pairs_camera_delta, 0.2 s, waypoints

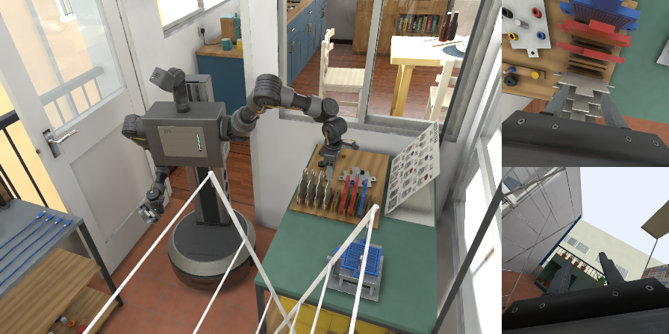R -500 234 1675, 3 4 -100, -66 -75 -5, 50. L 331 20 1461, 7 80 59, -38 57 -73, 58. Base. Camera 1862, -6 -80 -59

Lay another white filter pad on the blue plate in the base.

R: position x=+0 y=+0 z=+0 | L: position x=+2 y=+15 z=+12 | base forward=+0 left=+0 turn_left=+0.0
